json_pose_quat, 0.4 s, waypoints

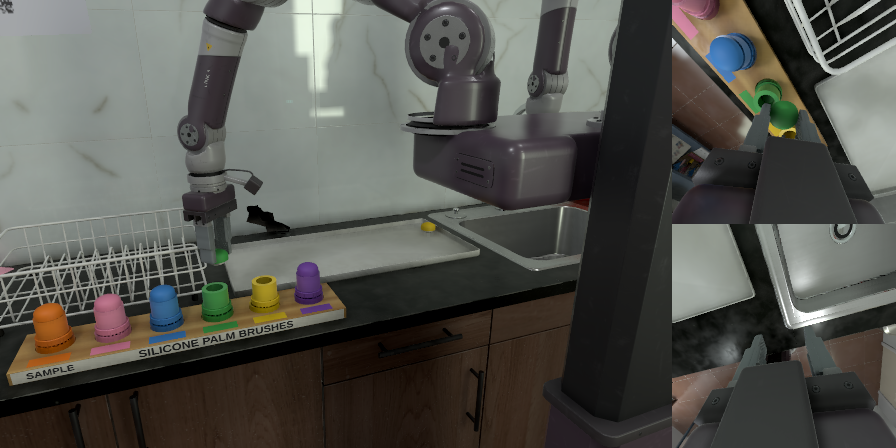R 333 -216 199, 12 -2 -99, -10 -99 0, 56. L 340 499 135, 0 -1 -100, 74 -67 1, 38. Base. Camera -492 554 451, 89 -32 -31, -34 -94 -2
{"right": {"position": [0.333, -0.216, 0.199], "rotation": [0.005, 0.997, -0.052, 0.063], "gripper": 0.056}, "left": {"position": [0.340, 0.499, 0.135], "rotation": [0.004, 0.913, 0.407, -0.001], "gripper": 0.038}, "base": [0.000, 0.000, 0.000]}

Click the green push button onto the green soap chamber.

{"left": {"position": [0.328, 0.536, 0.128], "rotation": [0.001, 0.898, 0.440, -0.001], "gripper": 0.026}}
